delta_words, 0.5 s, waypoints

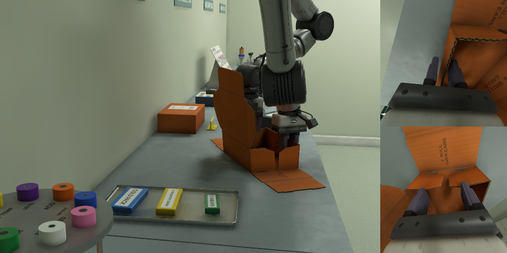R 185 347 1460, -5 100 -1, 95 5 30, 69. L 303 380 1342, 0 100 0, -96 0 -29, 24. Base. Camera 432, 0 23 97, 100 0 0

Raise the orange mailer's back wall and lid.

R right 3 down 9 near 1 tipright 1 open 1 L right 8 up 56 near 72 tipnear 1 ccw 11 close 24 B500500500
